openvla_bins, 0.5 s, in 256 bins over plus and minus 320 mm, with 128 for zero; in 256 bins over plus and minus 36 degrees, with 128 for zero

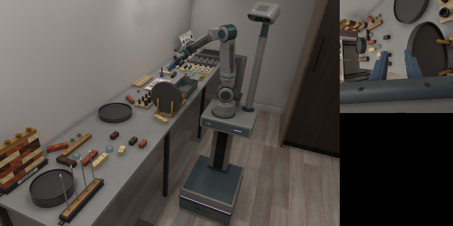R -6 -320 1834, -73 69 -5, 23 31 92, 28. Base. Camera 980, 3 -87 -50

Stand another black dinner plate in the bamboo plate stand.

88 142 112 171 118 114 65 128 128 128
